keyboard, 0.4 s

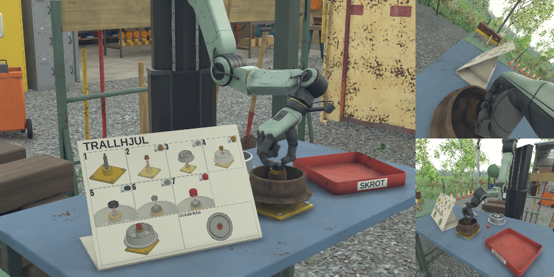R 196 489 1560, -2 100 -3, -89 -4 -46, 12, tips 22 35 128, 23 79 131, 8 52 89, -13 48 79. Base. Camera 614, 0 25 97, 100 0 0

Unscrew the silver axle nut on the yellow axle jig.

> d2 w1 e23 x1
